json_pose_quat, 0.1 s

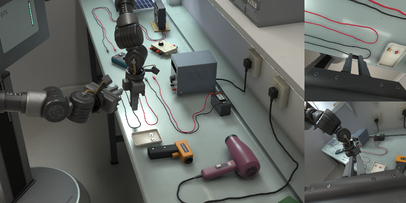R 602 -124 239, 7 96 -28, 96 -13 -23, 10. L 568 53 62, -7 -5 -100, 66 -75 -1, 18. Camera 1246 -1245 1051, -35 76 -55, 91 41 -2
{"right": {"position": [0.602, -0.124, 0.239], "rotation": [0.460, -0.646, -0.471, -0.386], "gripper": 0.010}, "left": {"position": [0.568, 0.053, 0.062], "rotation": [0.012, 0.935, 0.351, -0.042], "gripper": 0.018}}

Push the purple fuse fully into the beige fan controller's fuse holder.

{"right": {"position": [0.594, -0.135, 0.263], "rotation": [0.492, -0.543, -0.495, -0.467], "gripper": 0.000}, "left": {"position": [0.574, 0.035, 0.037], "rotation": [0.011, 0.944, 0.326, -0.042], "gripper": 0.000}}
